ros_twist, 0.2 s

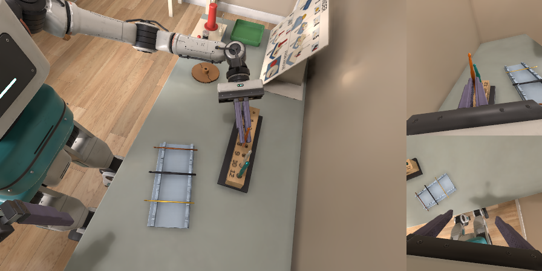R 280 -221 254, 4 9 -99, -52 -85 -10, 128. L 637 143 150, 29 -88 -37, -96 -25 -16, 7. Base. Camera 542 -174 678, -4 49 -87, 98 20 7

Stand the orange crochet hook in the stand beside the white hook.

right_twist: {linear: {x: 0.000, y: 0.000, z: 0.000}, angular: {x: 0.00, y: 0.00, z: 0.00}}
right_gripper: {position: 0.128}
left_twist: {linear: {x: 0.053, y: 0.080, z: 0.004}, angular: {x: -0.48, y: 0.27, z: 0.41}}
left_gripper: {position: 0.000}
cmd_vel: {linear: {x: 0.000, y: 0.000}, angular: {z: 0.00}}
